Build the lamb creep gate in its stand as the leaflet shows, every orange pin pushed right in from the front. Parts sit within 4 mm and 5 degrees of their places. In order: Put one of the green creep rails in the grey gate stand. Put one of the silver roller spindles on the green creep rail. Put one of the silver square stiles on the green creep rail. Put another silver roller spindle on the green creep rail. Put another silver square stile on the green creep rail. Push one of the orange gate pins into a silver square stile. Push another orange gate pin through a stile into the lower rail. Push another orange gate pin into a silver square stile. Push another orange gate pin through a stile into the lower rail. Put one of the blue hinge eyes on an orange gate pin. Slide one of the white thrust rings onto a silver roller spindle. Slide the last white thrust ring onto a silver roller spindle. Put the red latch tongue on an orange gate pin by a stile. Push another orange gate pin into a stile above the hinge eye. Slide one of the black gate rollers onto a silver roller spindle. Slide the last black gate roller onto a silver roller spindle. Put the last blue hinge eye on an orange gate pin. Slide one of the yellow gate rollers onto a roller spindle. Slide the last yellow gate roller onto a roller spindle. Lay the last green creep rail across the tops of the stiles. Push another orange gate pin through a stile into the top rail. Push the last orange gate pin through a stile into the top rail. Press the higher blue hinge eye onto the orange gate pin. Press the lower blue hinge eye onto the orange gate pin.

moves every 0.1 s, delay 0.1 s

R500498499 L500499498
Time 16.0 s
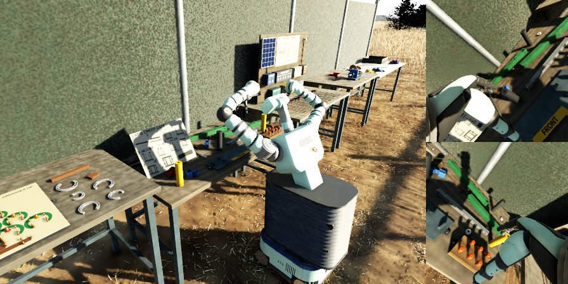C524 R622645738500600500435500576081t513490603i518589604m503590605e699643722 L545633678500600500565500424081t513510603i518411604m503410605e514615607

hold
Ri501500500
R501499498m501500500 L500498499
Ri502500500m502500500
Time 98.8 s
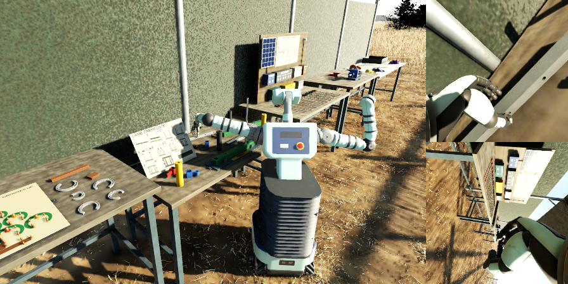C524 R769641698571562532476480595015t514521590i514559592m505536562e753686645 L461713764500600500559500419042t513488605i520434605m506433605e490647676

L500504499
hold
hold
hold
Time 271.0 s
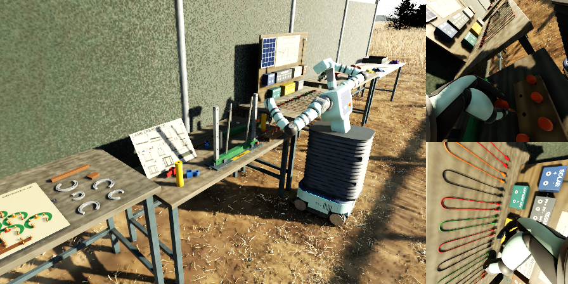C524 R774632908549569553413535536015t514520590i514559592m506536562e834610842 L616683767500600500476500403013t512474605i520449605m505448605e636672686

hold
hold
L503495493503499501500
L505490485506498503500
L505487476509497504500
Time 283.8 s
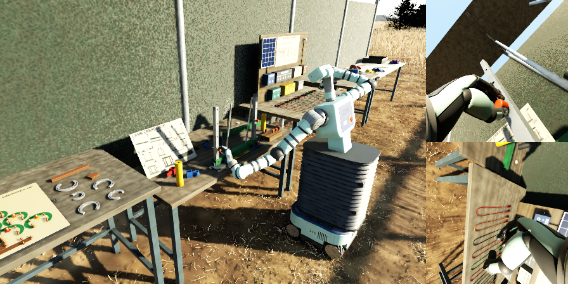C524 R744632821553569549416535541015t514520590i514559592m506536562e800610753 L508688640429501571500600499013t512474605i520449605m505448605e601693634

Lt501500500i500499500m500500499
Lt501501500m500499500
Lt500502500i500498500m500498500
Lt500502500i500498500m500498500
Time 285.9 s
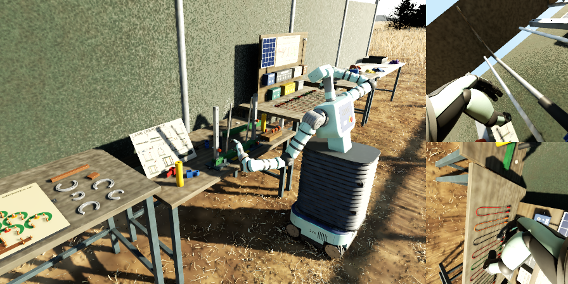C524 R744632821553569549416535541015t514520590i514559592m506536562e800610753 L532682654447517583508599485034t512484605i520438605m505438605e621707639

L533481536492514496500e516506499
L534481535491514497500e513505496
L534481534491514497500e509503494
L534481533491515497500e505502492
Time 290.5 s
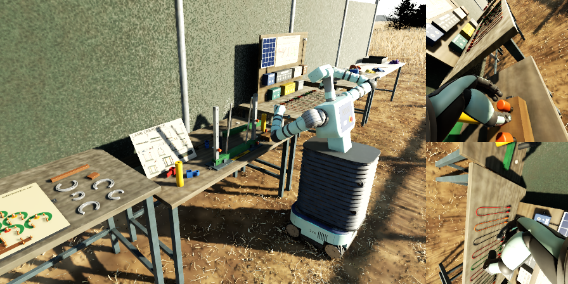C524 R745632822552569549416535541015t514520590i514559592m506536562e800610752 L638700771500600500476500403034t512484605i520438605m505438605e612684685

hold
L500499499
hold
Lt500496500i500503500m500502501
Lt500493500i500506500m500504501
Lm500505500
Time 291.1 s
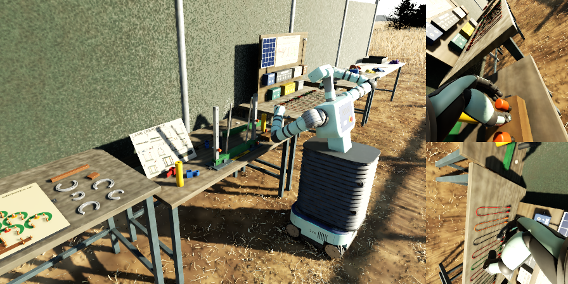C524 R745632822552569549416535541015t514520590i514559592m506536562e800610752 L638700771500600500476500403031t512482605i520440606m505439605e612684685

Lt500494500i500506500m500506500
Lt500495500i500506500m500506500
Lt500495500i500506500m500505500
Lt500495500i500506500m500506500
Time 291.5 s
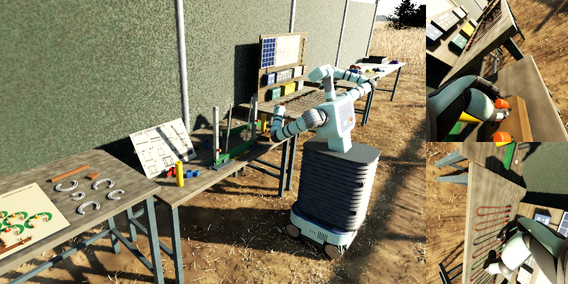C524 R745632822552569549416535541015t514520590i514559592m506536562e800610752 L638700771500600500476500403017t512475605i520447606m505445606e612684685

Lt500498499i500502499m500501499
Lt501493498i499503499m500502499
Lt501489496i499504498m500504498
Lt501487496i499505498m500505498
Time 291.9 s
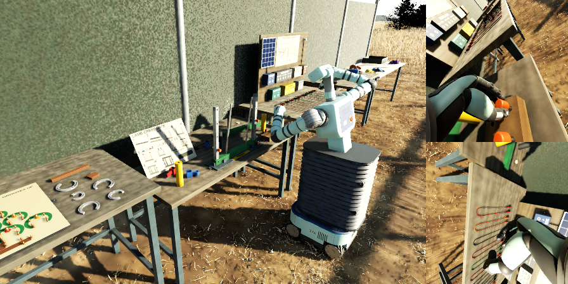C524 R745632822552569549416535541015t514520590i514559592m506536562e800610752 L638700771500600500476500403014t512474605i520449606m505447605e612684685

Lt501489497i499506498
Lt501489497i499507498m500506498
L500497499
L500495499
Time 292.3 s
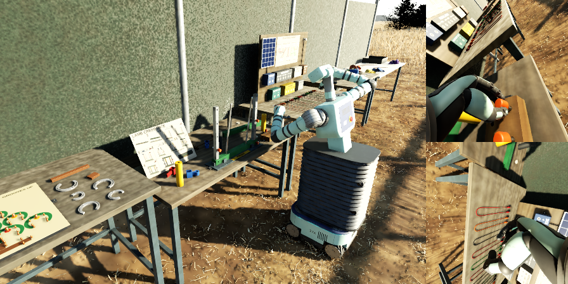C524 R745632822552569549416535541015t514520590i514559592m506536562e800610752 L638700771500600500476500403013t512473604i521449605m506447605e612684685

L500490499
L500484498
L500478498
L500472499
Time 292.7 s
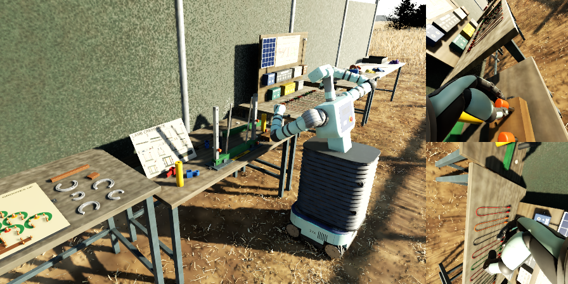C524 R745632822552569549416535541015t514520590i514559592m506536562e800610752 L638695771500600500476500403013t512474604i521449605m506447605e610681686

L501470499
L501472499
L500482499
hold
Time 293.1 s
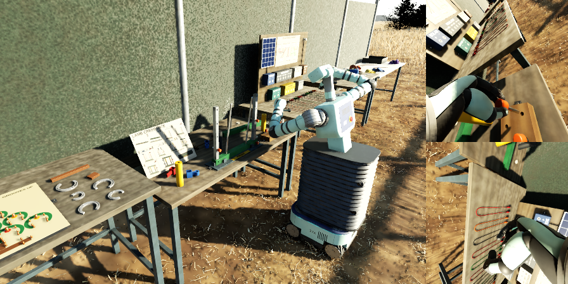C524 R745632822552569549416535541015t514520590i514559592m506536562e800610752 L638684771500600500476500403013t512474604i521449605m506447605e608675690

hold
hold
L499496491503498498500
L498493483506495495500e498515484
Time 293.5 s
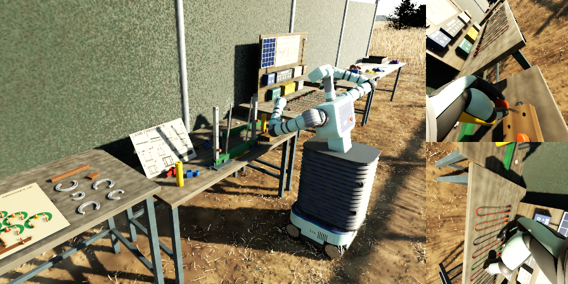C524 R745632822552569549416535541015t514520590i514559592m506536562e800610752 L638683770501600501477502403013t512474604i521449605m506447605e607676688

L496490474508493492500
L493488467510492490500
L488488462511491489500
L484488461510490488500t502488496i498506498
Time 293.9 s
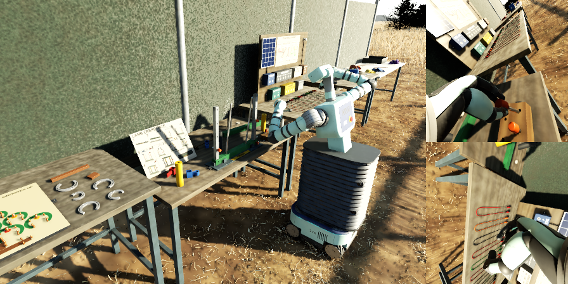C524 R745632822552569549416535541015t514520590i514559592m506536562e800610752 L635679757515597517491519402013t512474604i521449605m506447605e604686674

L480489460510490488500e500522456
L478490459510490489500e504522454
L476491458509489489500e506519452
L473491458509488489500e509516451
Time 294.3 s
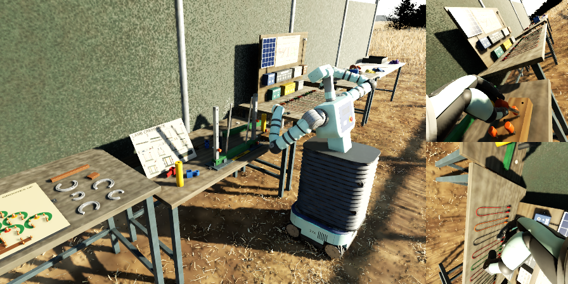C524 R745632822552569549416535541015t514520590i514559592m506536562e800610752 L625674740527590535511533406013t513473604i520449605m506447605e605695653

L471492458509488489500e513514451
L470493457509488489500e516513452
L468494457508488489500e520511454
L467495457508488490500e523509458
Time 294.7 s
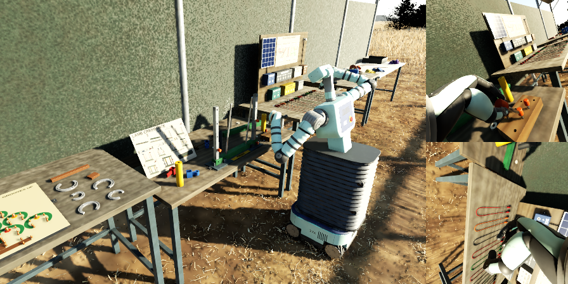C524 R745632821552569549416535541015t514520590i514559592m506536562e800610753 L611671723534579552534541415013t513473604i520449605m506447605e611701631

L466496457508487490500e526508462
L466498457508487490500e527507467
L465498458508486490500e527505473
L465499458508486490500e526504478
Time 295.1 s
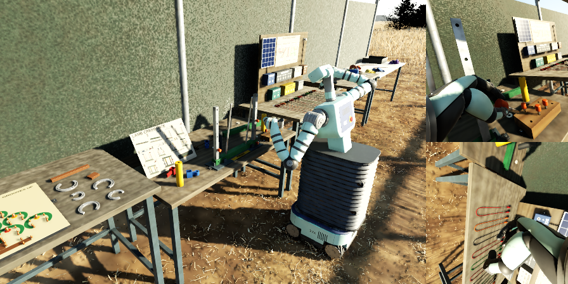C524 R745632821552569549416535541015t514520590i514559592m506536562e800610753 L596669705533566567556544430013t513473604i520449605m506447605e623703616

L465501459508486491500e524503482
L465502459507485491500e521503487
L465503459507485491500e519503491
L465505460508485492500e516503494
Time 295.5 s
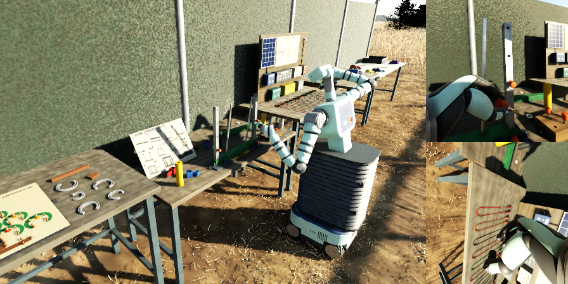C524 R744632821552569549416535541015t514520590i514559592m506536562e800610753 L580670688525554581576541449013t513473604i520449605m506447605e632704609

L465506461508485492500e514503497
L466507462508484492500e511503500
L467508463507484492500e510503502
L468510463507484493500e507504505
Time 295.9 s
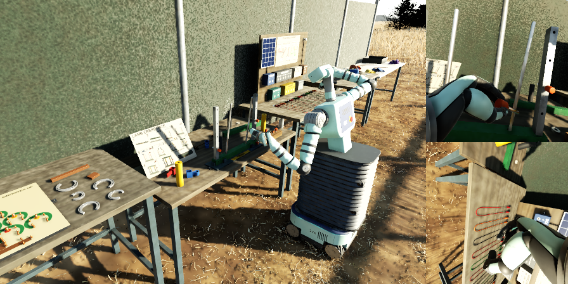C524 R744632821552569549416535541015t514520590i514559592m506536562e800610753 L564673672512542590589535472013t513473604i520449605m506447605e637705608

L469511464507484493500e506505507
L470513466507484493500
L471514468508483494500
L473516469508483495500
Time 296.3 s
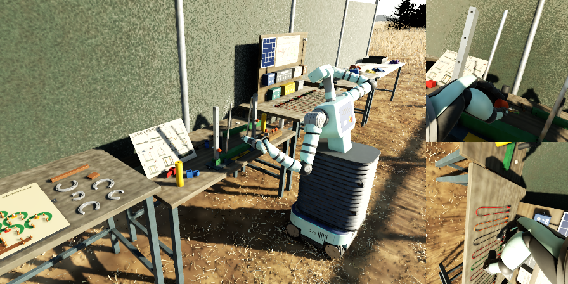C524 R744632821552569549416535541015t514520590i514559592m506536562e800610753 L550678657493531595596527498013t513473604i520449605m506447605e639707610

L475517470508483495500e503507517
L475518471508483495500e501507520
L477521473508483496500e500506521
L479522475508483496500e501506522
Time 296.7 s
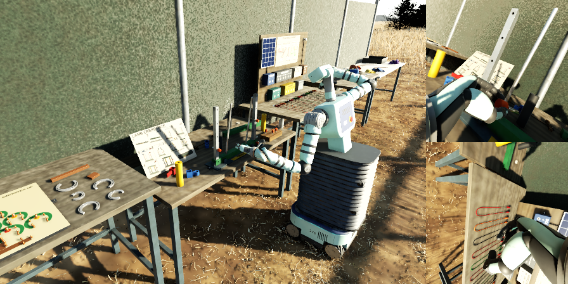C524 R744632821553569549416535541015t514520590i514559592m506536562e800610753 L538686645471521594595519525013t513473604i520449605m506447605e640710618

L480523476508483496500e500506523
L481524478508483497500
L483526480509483498500
L485527481509483499500t502489497m499506497
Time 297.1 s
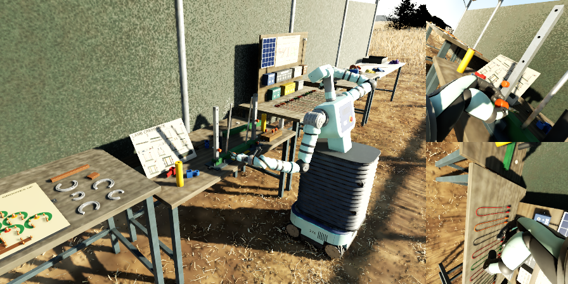C524 R744632821553569549416535541015t514520590i514559592m506536562e800610753 L529696634449511586586510550013t513473604i520449605m506447605e640712627

L487529482509483499500
L489530485509484499500
L491525489508486499500
L494518493506490499500e495500518
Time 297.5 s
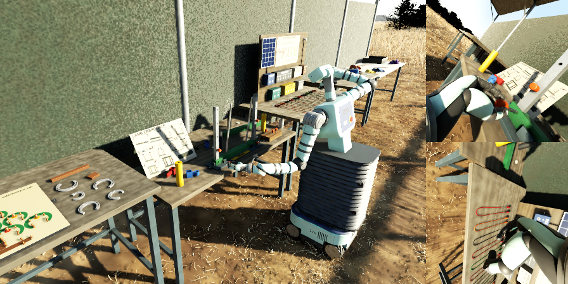C524 R744632821553569549416535541015t514520590i514559592m506536562e800610753 L523708627431501573573502569013t513474604i520449605m505448605e639713636

L497510496503495500500e496500512
Le498500505
hold
hold
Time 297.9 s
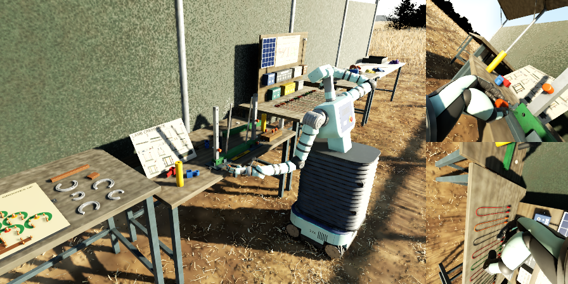C524 R744632821552569549416535541015t514520590i514559592m506536562e800610753 L522711626428499569569500572013t513474604i520449605m505448605e638713638

hold
Lt500489497m500505498
L501499500
hold
hold
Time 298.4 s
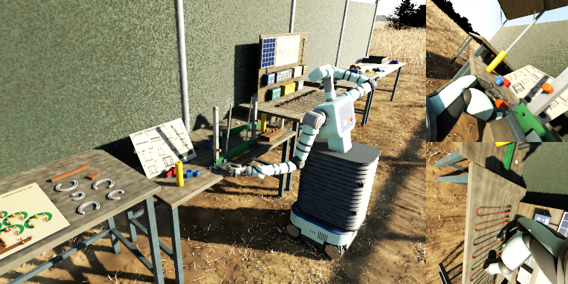C524 R744632821553569549416535541015t514520590i514559592m506536562e800610753 L522711626428500569569500572013t513474604i520449605m505448605e638713639

hold
L497498503501501501500
L493498506502501502500
L491499507502502502500
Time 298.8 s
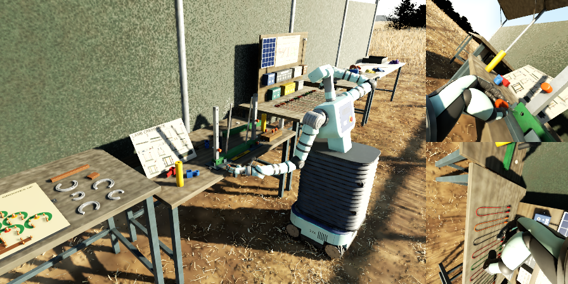C524 R744632821553569549416535541015t514520590i514559592m506536562e800610753 L521710628429498570570500571013t512474604i520449605m505448605e637712639

L492499507502502502500
L494498505
L496498503
L497499502
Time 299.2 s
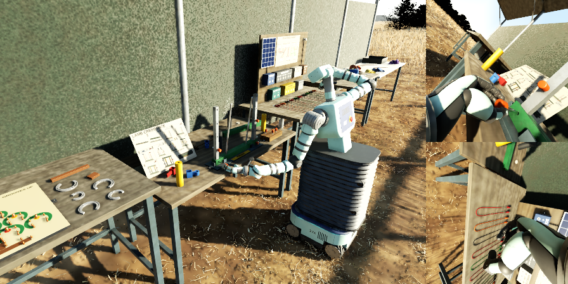C524 R744632821553569549416535541015t514520590i514559592m506536562e800610753 L518710631430495571571500570013t512474604i520449605m505448605e634712640

L497499502
hold
hold
hold
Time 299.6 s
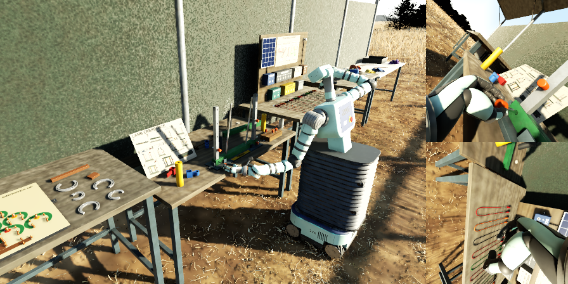C524 R744632821553569549416535541015t514520590i514559592m506536562e800610753 L517711631430495571571500570013t512474604i520449605m505448605e633711640

hold
hold
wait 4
L495498504
L491498509
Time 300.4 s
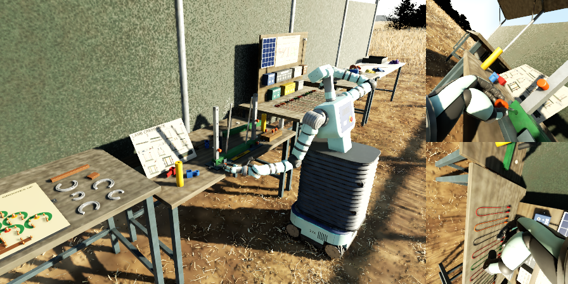C524 R744632821553569549416535541015t514520590i514559592m506536562e800610753 L517711631430495571571500570013t512474604i520449605m505448605e632711641

L489499510
L489499510
L490498509
L491498508t500488497m500504499
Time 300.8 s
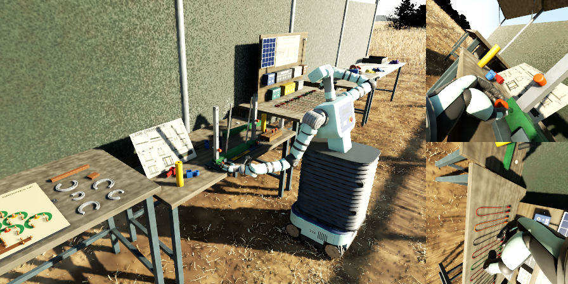C524 R744632821553569549416535541015t514520590i514559592m506536562e800610753 L512711636430495571571500570013t512474604i520449605m505448605e628710643

L493499507
L496499504
L498498502
hold
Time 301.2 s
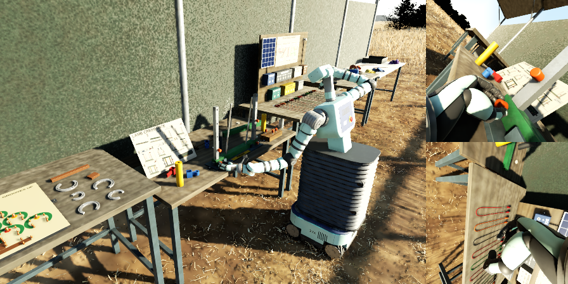C524 R744632821553569549416535541015t514520590i514559592m506536562e800610753 L509711639430495571571500570013t511474605i520449605m505447605e626709644

hold
hold
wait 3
Rt500499502i500502503m500500502
Rt500492509i500510510m499503515
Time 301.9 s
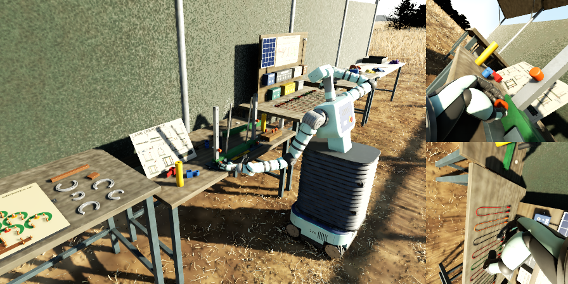C524 R744632821553569549416535541015t514520591i514559593m506536563e800610753 L509711639430495571571500570013t511474605i520449605m505447605e626709644

Rt501480514i503522513m498517533
Rt500474511i503526508m499544539
Rt499479504i505519501m501546527
Ri504508499m502536509
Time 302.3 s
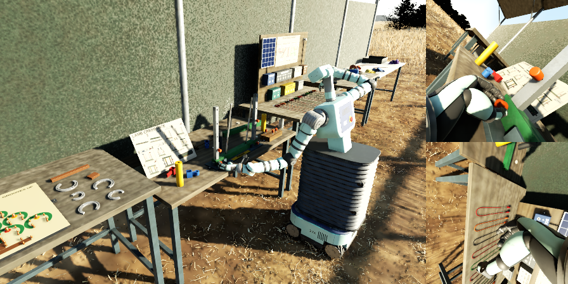C524 R744632821553569549416535541072t514495605i517588605m504572605e800610753 L509711639430495571571500570013t511474605i520449605m505447605e626709644

Rt499494499m501518500 Lt502489496m500505498
hold
hold
Rt500508501i500494501m500495500 Lt501493498i499504499m500503499
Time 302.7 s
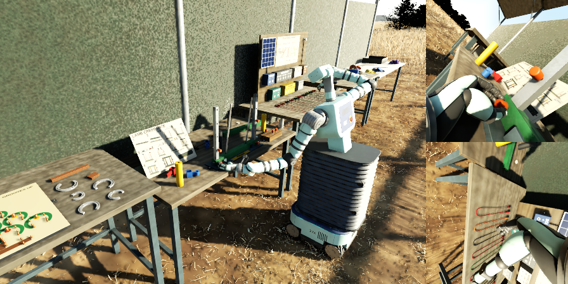C524 R744632821553569549416535541081t513490603i520589604m505590605e800610753 L509711639430495571571500570013t512474604i520449605m505447605e626709644

Rt499514501i500488501m500489500 Lt500499500i500501500m500501500
Rt499515501i500487501m500488500 Lt500501500i500499500m500499500
Rt500505500i500490500m500488500 Lt500501500i500498500m500498500
Rt500505500i500496500m500495500 Lt500501500i500498500m500497500
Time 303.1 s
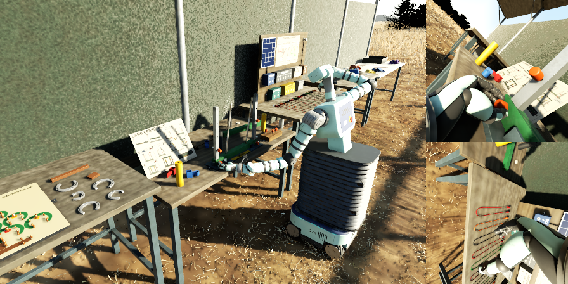C524 R744632821553569549416535541060t512504605i520575606m505577605e800610753 L509710639430495571571500570016t511476604i520448606m505446605e626709644

Ri500497500m500496500 Lt500502500i500497500m500497500
Rt500506500i500499500m500499500 Lt501507500i500492500m500493500
Rt500501500i500500499 Lt501508500i500492500
Rt500503500i500499500m500498500 Lt501506500i500494500
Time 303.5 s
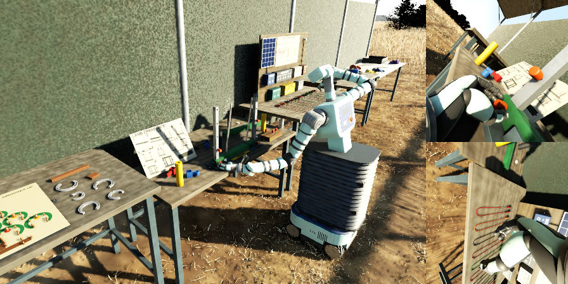C524 R744632821553569549416535541053t513508605i520572605m505573605e800610753 L509710639430495571571500570028t512481605i520441606m505440605e626709644

Rt500499500m500499500
hold
hold
L504499496
L512499489
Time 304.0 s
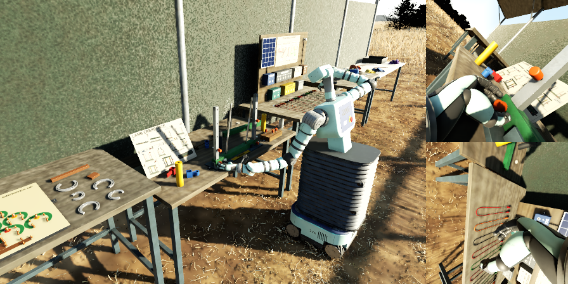C524 R744632821553569549416535541052t513507605i520572606m505572605e800610753 L509710639430495571571500570033t512484604i520438606m505438605e626709644

L519497483500501500500
L524493482501502501500e519506490
L527485485500504502500e521506489
L529471492499508502500e523505482
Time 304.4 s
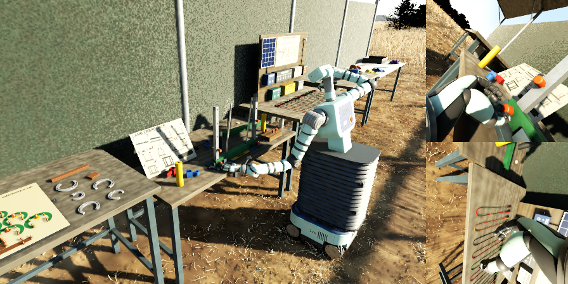C524 R744631821553569549416535541052t513507605i520572606m505572605e800610753 L518709632432494573573500569033t512484604i520438606m505438605e635712639

L529459497499510503500e521503478
L526453498499510503500e516501476
L524452499498510502500e510499474
L522451500497510501500e506497472
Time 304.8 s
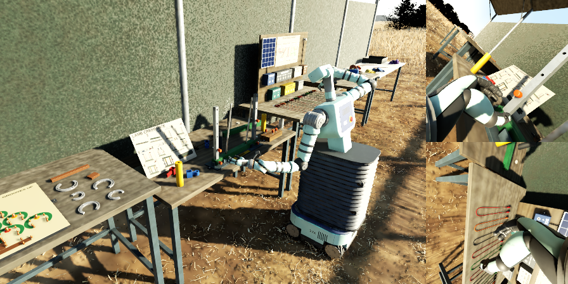C524 R745632821553569549416535541052t513507605i520572606m505572605e800610753 L530691631442495582581504558033t512484604i520438606m505438605e643713628

L521450500497510501500e501494468
L520450499496510500500e498491465
L520450499495510500500
L520449499495510499500
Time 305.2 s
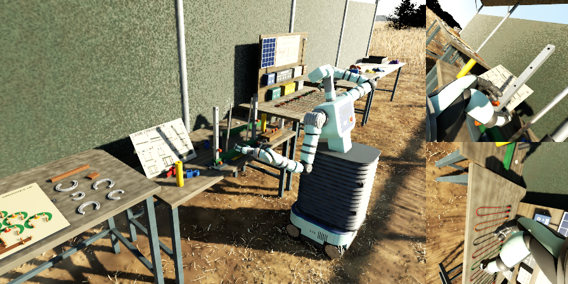C524 R744632821553569549416535541052t513507605i520572606m505572605e800610753 L540670631455500589589507545033t512484604i520438606m505438605e642708612

L521450499494510498500e491476452
L521450499492510497500e489468450
L520454499492510496500e490463451
L517465500493508496500e493466462
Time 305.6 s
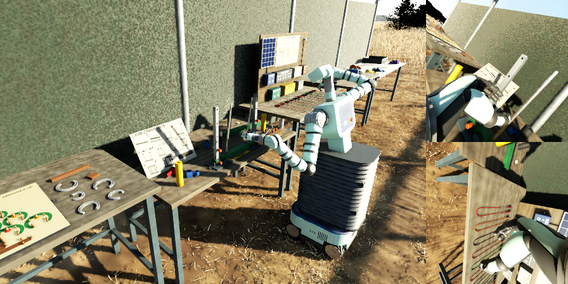C524 R744631821553569549416535541052t513507605i520572606m505572605e800610753 L549648631469512594595507530033t512484604i520438606m505438605e638694590

L512478500495506497500
L505489500
L501496499
hold
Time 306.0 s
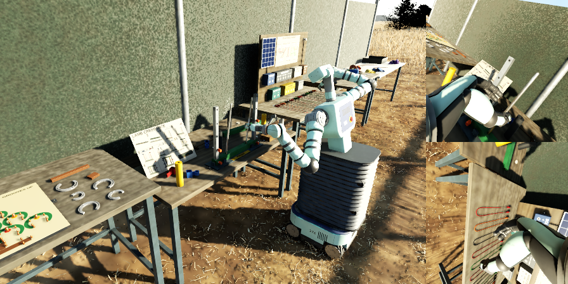C524 R744632821553569549416535541052t513507605i520572606m505572605e800610753 L554641631477519595597505523033t512484604i520438606m505438605e637688583

L501499499500500500500
L501499499
B500501500
B499504500
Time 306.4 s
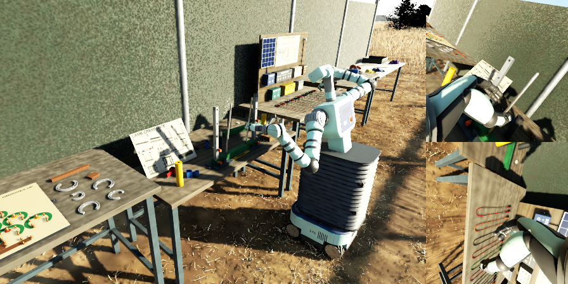C524 R744632821553569549416535541052t513507605i520572606m505572605e800610753 L554641631477519595597505523033t512484604i520438606m505438605e637688583

B499508500
B498513500
B498519500
B497524500
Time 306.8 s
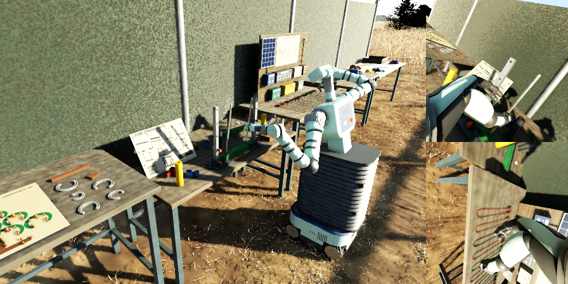C524 R742632818552569549416535541052t513507605i520572606m505572605e796610748 L551641628477520595597506523033t512484604i520438606m505438605e633688579

B496528501
B495533501
B495537500
B495541500
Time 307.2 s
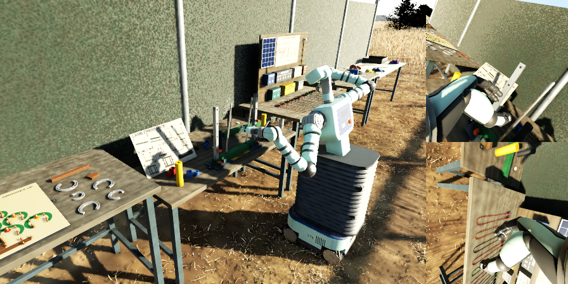C524 R734632807552569549416535541052t513507605i520572606m505572605e787610737 L543641617476519595597506523033t512484604i520438606m505438605e625688567

B494545501
B493549501
B493553500
B493556500
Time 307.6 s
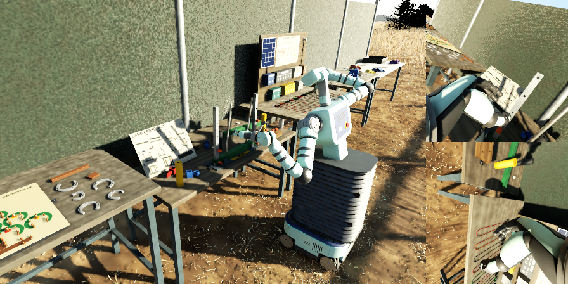C524 R721632790552569549415535541052t513507605i520572606m505572605e774610719 L531641600476519595597505523033t512484604i520438606m505438605e612688549

B492559501
B492562501
B492564500
B491566500
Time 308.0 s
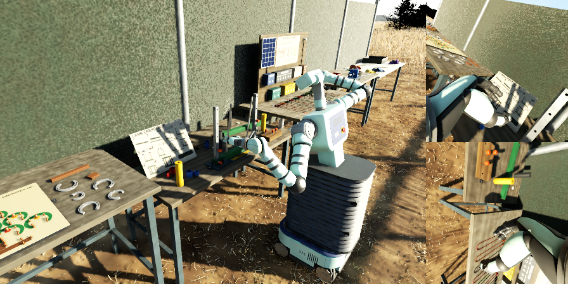C524 R704632768552569550415535541052t513507605i520572606m505572605e758610697 L514641577476519595597505523033t512484604i520438606m505438605e595688527

B491568501
B491570501
B490571501
B490571501
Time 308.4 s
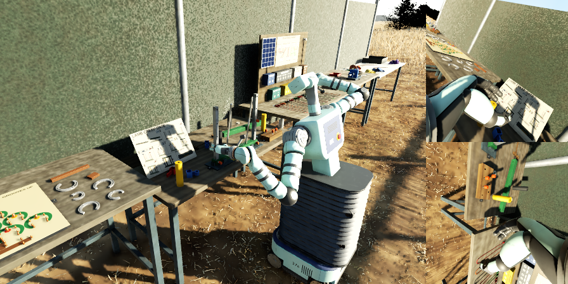C524 R686632743552569550415535540052t513507605i520572606m505572605e739610672 L496641552476519595597505523033t512484604i520438606m505438605e577688501

B491572501
B491572501
B490572500
B490571500
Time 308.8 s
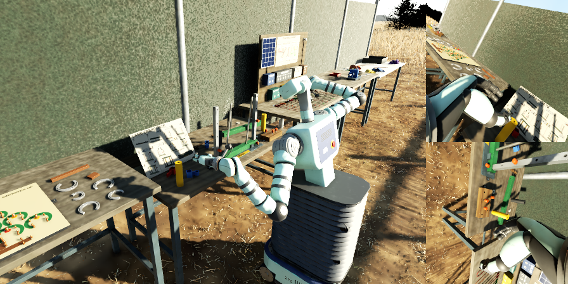C524 R666632717552569550415535540052t513507605i520572606m505572605e719610646 L477641525476519595597505524033t512484604i520438606m505438605e558688475

B491570501
B491568501
B491567501
B491565501
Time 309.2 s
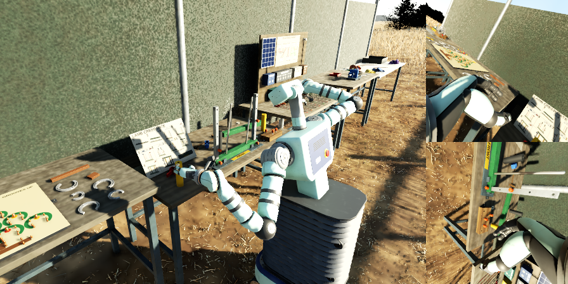C524 R647631691552569550415535540052t513507605i520572606m505572605e701610621 L458641499476519595597505524033t512484604i520438606m505438605e540688449

B492563500
B492561500
B492557501
B493554501
